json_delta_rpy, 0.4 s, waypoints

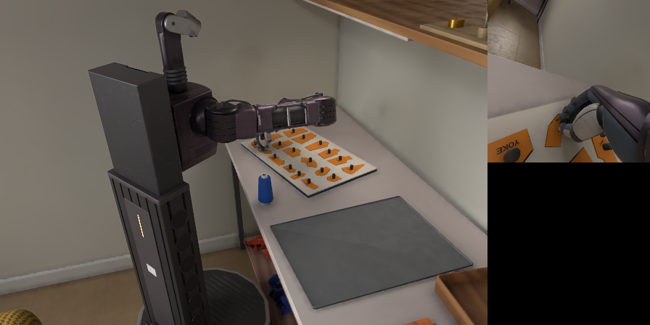R 429 19 26, 1 3 -100, -27 96 2, 3, tips 13 30 104, 20 45 105, 5 48 105, -9 35 47, -18 35 43. Base. Camera -646 -954 782, 61 62 -49, 68 -73 -8

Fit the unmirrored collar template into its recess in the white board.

{"arm": {"position": {"x": 0.0, "y": 0.0, "z": -0.1}, "grip": 0.24, "thumb": {"thumb_x": -0.3, "thumb_y": -10.4, "thumb_z": 0.3}, "index": {"index_x": 0.1, "index_y": 12.8, "index_z": 0.5}, "middle": {"middle_x": 0.0, "middle_y": 10.6, "middle_z": 0.3}, "ring": {"ring_x": 0.0, "ring_y": 0.0, "ring_z": 1.0}, "little": {"little_x": 0.0, "little_y": 0.0, "little_z": 1.0}}}
